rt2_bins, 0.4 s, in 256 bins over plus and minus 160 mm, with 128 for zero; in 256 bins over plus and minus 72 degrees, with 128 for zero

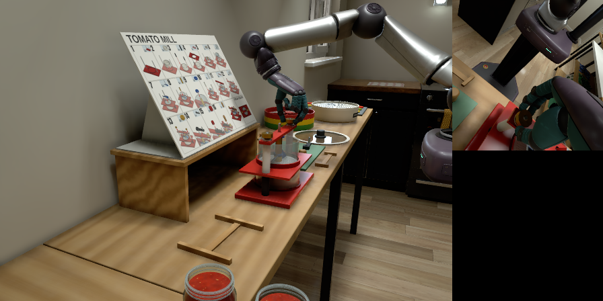R 508 96 182, 0 0 -100, -99 -12 0, 23, tips 15 27 125, 24 64 126, 6 64 126, -10 40 66, -21 39 60. Base. Camera 195 1102 395, 44 -85 -29, -89 -46 0

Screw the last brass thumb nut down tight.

0 128 128 128 128 128 128 246 130 154 118 126 117 123 127 117 122 128 128 126 128 128 125 128 128 128
